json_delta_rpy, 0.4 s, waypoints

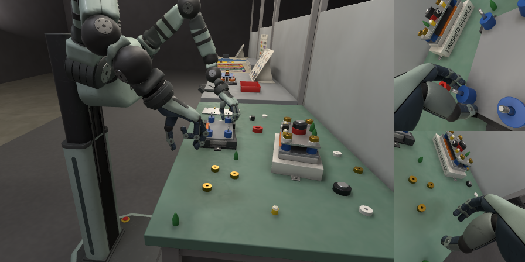R 373 -389 1017, 0 0 -100, 94 34 0, 38, tips 12 14 104, 20 64 105, 5 65 105, -8 34 55. L 474 132 906, 0 -2 -100, -83 56 -1, 38, tips 13 -14 105, 20 -65 106, 5 -64 105, -8 -34 51. Base. Camera 459 -885 1248, -11 92 -37, 99 12 1

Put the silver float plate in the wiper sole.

{"right": {"position": {"x": 0.0, "y": -0.1, "z": 0.0}, "thumb": {"thumb_x": 0.1, "thumb_y": 0.1, "thumb_z": 0.0}, "index": {"index_x": 0.0, "index_y": 0.1, "index_z": 0.0}, "middle": {"middle_x": 0.0, "middle_y": 0.1, "middle_z": 0.0}, "ring": {"ring_x": 0.0, "ring_y": 0.3, "ring_z": -0.4}}, "left": {"position": {"x": -1.2, "y": 6.0, "z": 34.9}, "rotation": {"roll": 0.0, "pitch": 0.1, "yaw": -1.5}, "grip": 0.46, "thumb": {"thumb_x": 0.0, "thumb_y": -1.8, "thumb_z": 0.0}, "index": {"index_x": 0.0, "index_y": 0.3, "index_z": 0.0}, "middle": {"middle_x": -0.1, "middle_y": -0.8, "middle_z": 0.0}, "ring": {"ring_x": 0.0, "ring_y": 1.0, "ring_z": 4.0}}, "base": {"forward": -0.2, "left": -0.2, "turn_left": 0.0}}
